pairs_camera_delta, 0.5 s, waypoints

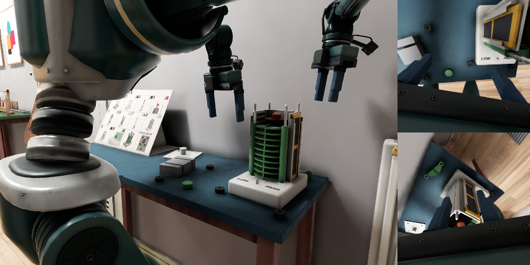R 331 -93 655, -12 98 15, 16 17 -97, 46. L 76 -50 713, 12 96 26, 56 15 -81, 108. Base. Camera 285, 0 -98 -18

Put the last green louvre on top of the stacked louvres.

R: position x=-16 y=+71 z=+95 rotation rx=+1.6 ry=+39.7 rz=+13.7 grip=-8 | L: position x=-62 y=+0 z=+133 rotation rx=-2.6 ry=+17.8 rz=+9.0 | base forward=+0 left=+0 turn_left=+0.0
